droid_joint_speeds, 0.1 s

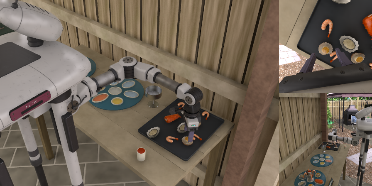R joints 4 93 92 92 87 88 132, 596 -420 66, 0 0 -100, 73 68 0, 66. Torso joints 662. Base. Camera -340 -847 1051, 64 49 -60, 61 -79 0

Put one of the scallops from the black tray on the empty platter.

[0.00, -0.06, 0.07, 0.00, 0.07, -0.07, 0.00, 0.40, 0.000, 0.000, 0.000, 0.00]
